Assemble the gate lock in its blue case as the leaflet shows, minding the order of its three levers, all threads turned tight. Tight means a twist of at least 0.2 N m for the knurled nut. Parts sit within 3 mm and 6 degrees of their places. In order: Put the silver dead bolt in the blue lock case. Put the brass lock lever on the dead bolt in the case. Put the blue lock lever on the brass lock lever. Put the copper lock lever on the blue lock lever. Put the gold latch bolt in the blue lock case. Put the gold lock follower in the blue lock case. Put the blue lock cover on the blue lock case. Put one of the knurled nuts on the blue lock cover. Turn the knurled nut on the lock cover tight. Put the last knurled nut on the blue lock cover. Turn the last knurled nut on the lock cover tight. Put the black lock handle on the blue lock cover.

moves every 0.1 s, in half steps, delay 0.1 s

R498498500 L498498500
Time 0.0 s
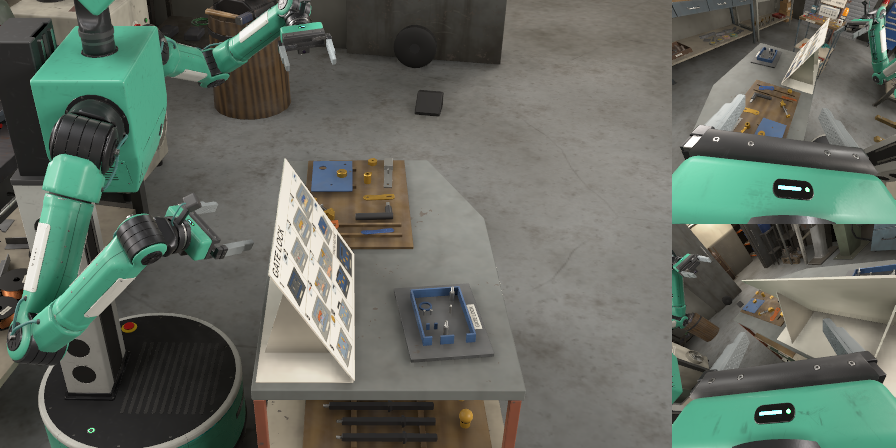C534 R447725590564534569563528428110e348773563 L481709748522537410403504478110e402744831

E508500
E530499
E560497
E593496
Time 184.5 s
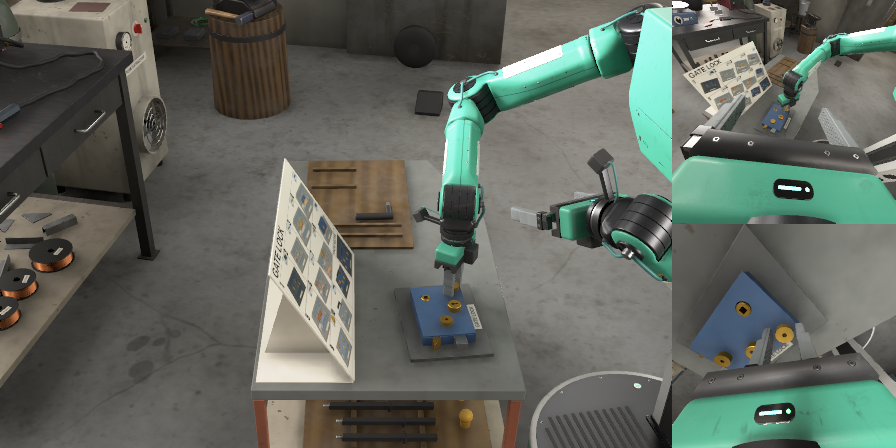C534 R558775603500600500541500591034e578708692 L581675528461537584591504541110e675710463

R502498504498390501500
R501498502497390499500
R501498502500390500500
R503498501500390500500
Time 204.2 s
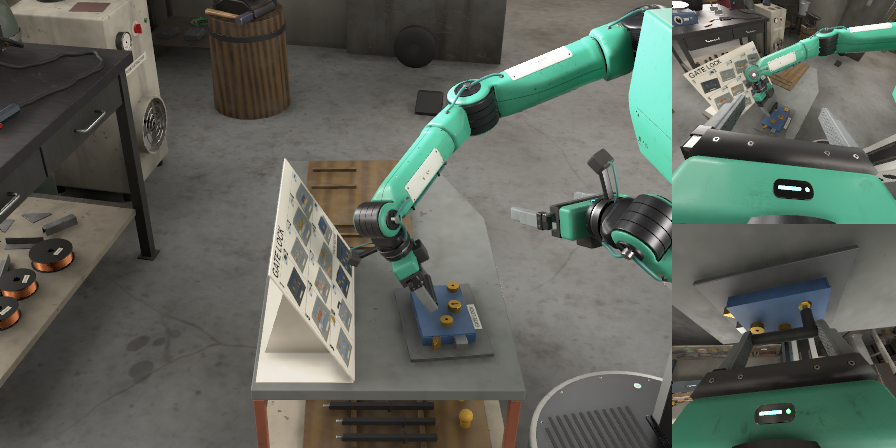C534 R544766588549587504493499600093e572694656 L581675528461537584591504541110e675710463

R501508502
R501508502
R504506503
hold
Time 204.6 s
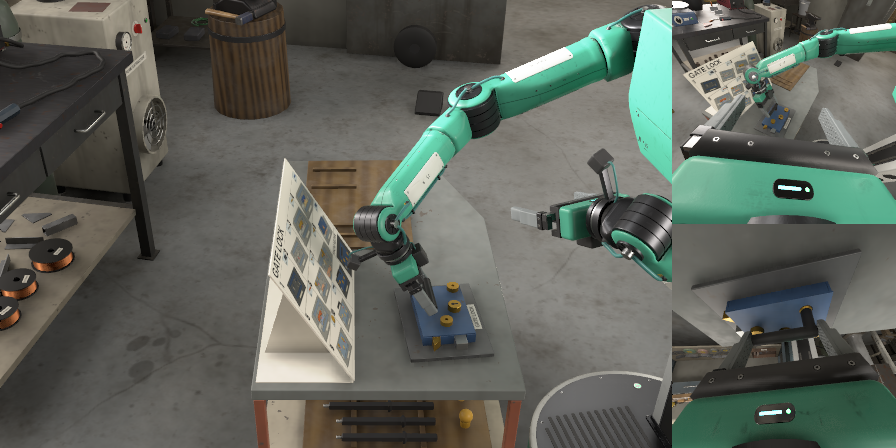C534 R544768587549587505493499600093e573695655 L581675528461537584591504541110e675710463

R502504504498500501500
hold
hold
R501498502500500500500
hold
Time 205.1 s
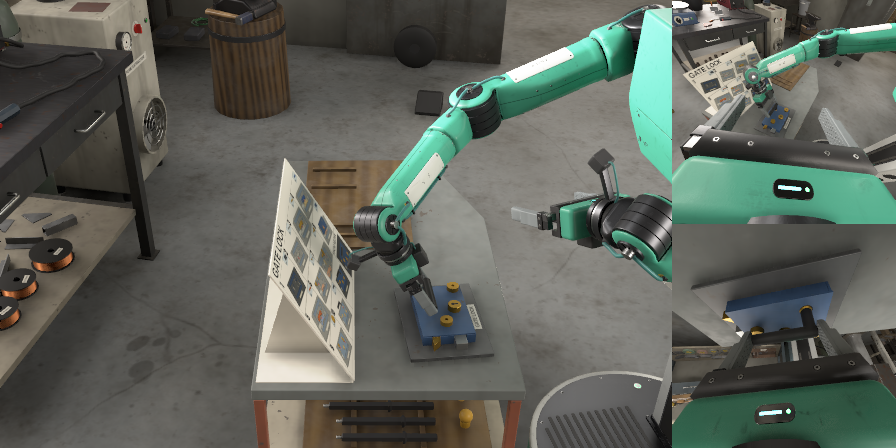C534 R544768587549587505493499600093e573695655 L581675528461537584591504541110e675710463

hold
hold
R504496503500500500500
hold
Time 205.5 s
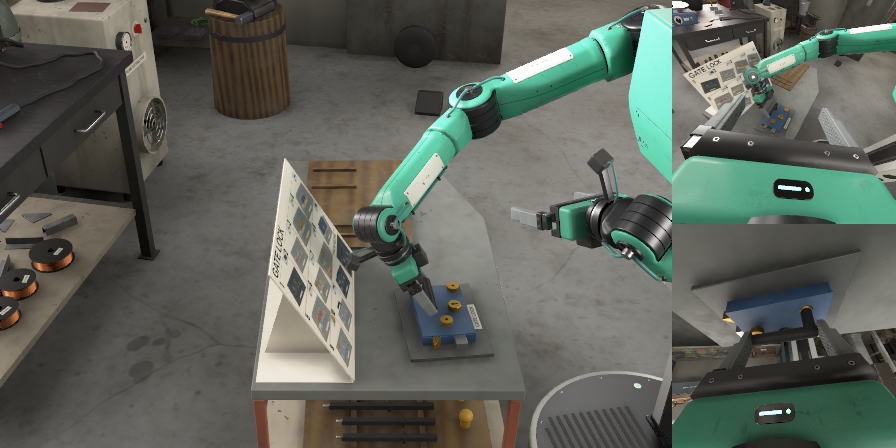C534 R544768587550587505493498600093e573695654 L581675528461537584591504541110e675710463

hold
hold
R501498502500500500512
hold
hold
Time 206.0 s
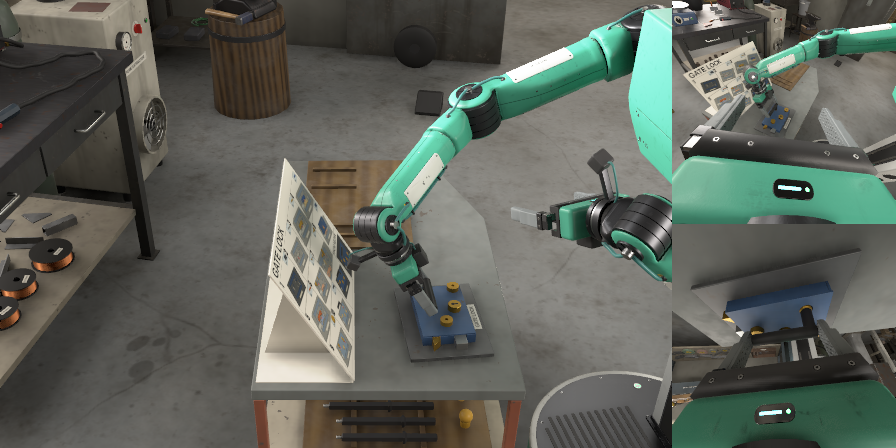C534 R544768587550587505493498600104e573695654 L581675528461537584591504541110e675710463

R504498503
R502494504498500501500
R497480504496500502500
R495464504497500504500
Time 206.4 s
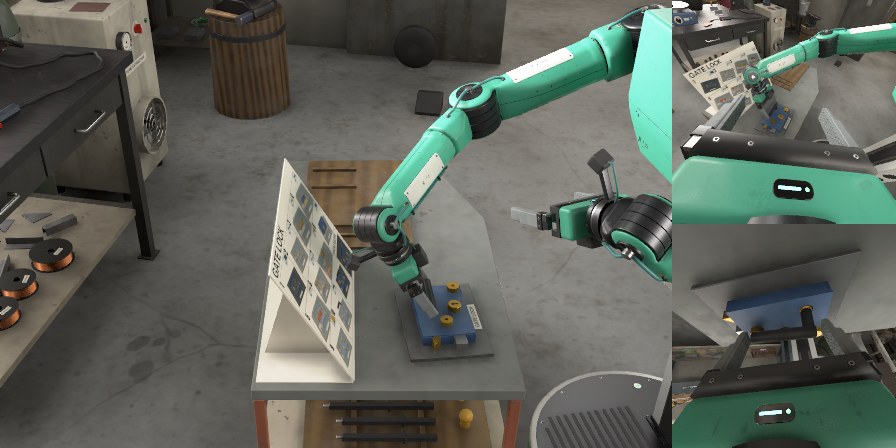C534 R544768587550587505493499600105e573695655 L581675528461537584591504541110e675710463

R505452511495500509500
R518448518495502516500
R531448527490504525500
R547450533486502531500
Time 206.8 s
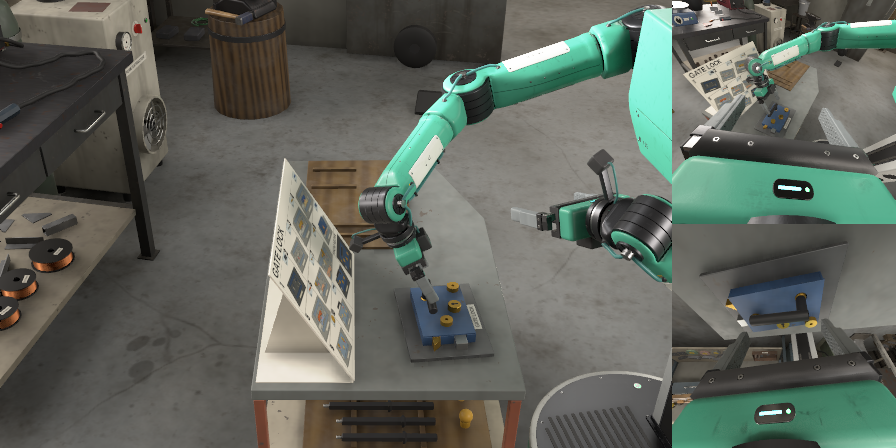C534 R544759589543590502493501600105e570690665 L581675528461537584591504541110e675710463

R556448537486502536500
R561444539484504539500
R561442539482504540500
R560444540484502539500
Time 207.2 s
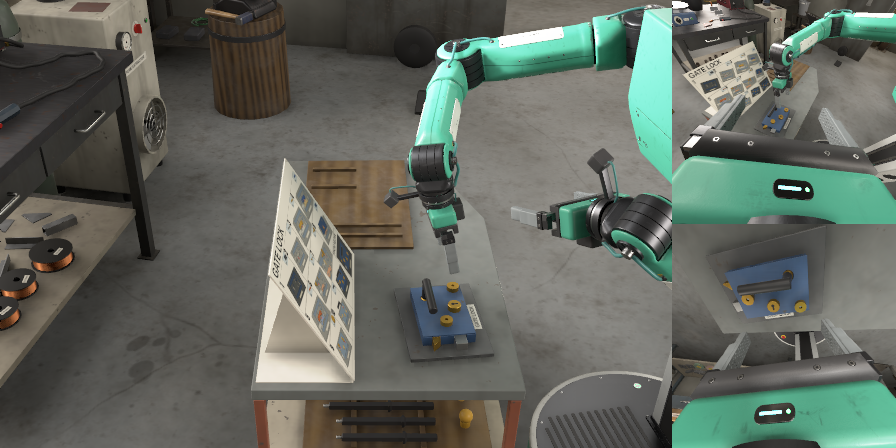C534 R556747596516598491494510599105e569682691 L581675528461537584591504541110e675711463

R549454532488502530500
R535466521492502520500
R519482511496500511500
R507494505497500504500
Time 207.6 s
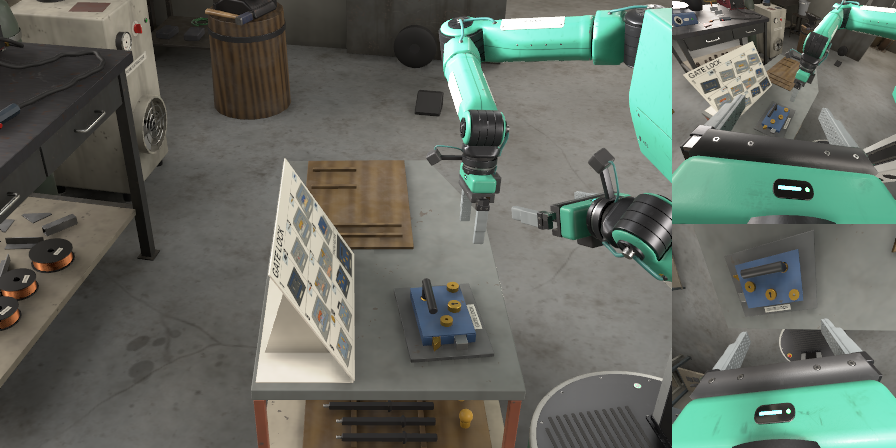C534 R565738602493598482492518598105e572676705 L582675528461537584591504541110e675711463

hold
hold
hold
hold
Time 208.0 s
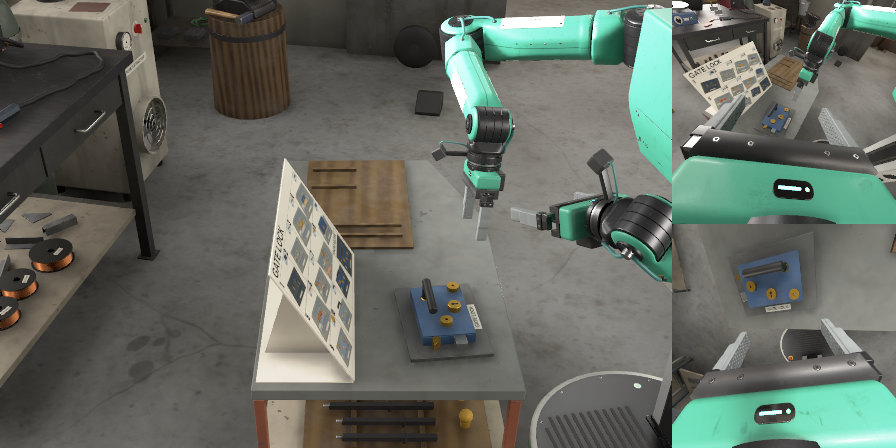C534 R567737603490597480492519598105e572676706 L581675528461537584591504541110e675711463

hold
hold
hold
hold
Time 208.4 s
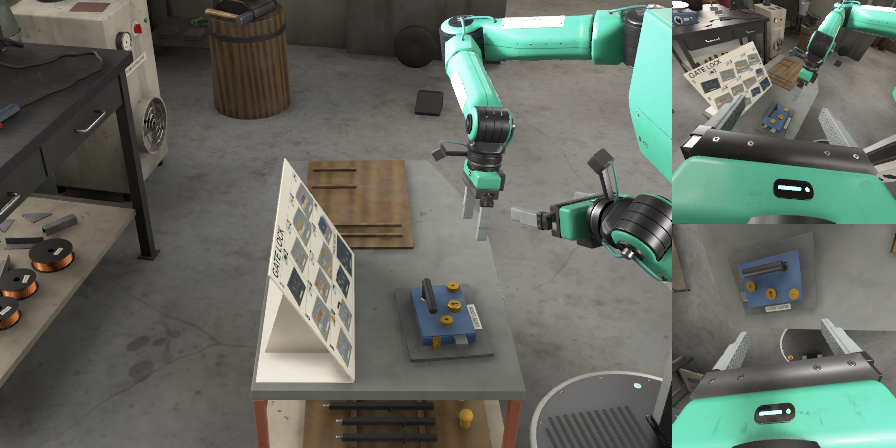C534 R567737603490598480492519598105e572676706 L581675528461537584591504541110e675711463

hold
hold
hold
hold
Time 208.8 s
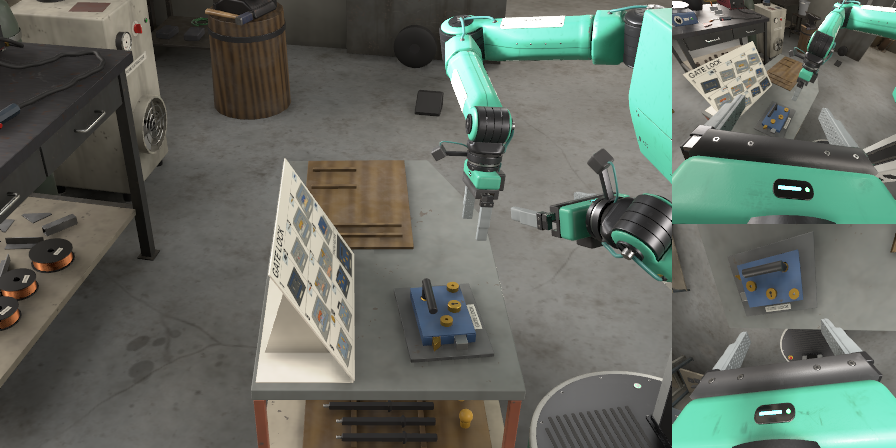C534 R567737603491598480492519598105e572676706 L581675528461537584591504541110e675711463

done
